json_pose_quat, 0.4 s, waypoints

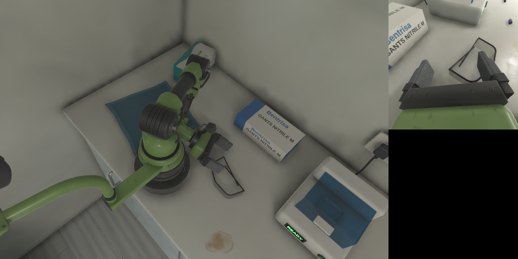R -115 -164 47, -89 -34 -29, -41 89 21, 94. Camera -308 221 809, 36 -42 -83, -69 -72 6
{"arm": {"position": [-0.115, -0.164, 0.047], "rotation": [0.594, 0.231, -0.770, 0.042], "gripper": 0.094}}

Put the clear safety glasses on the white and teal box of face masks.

{"arm": {"position": [-0.084, -0.179, 0.045], "rotation": [0.583, 0.231, -0.777, 0.046]}}
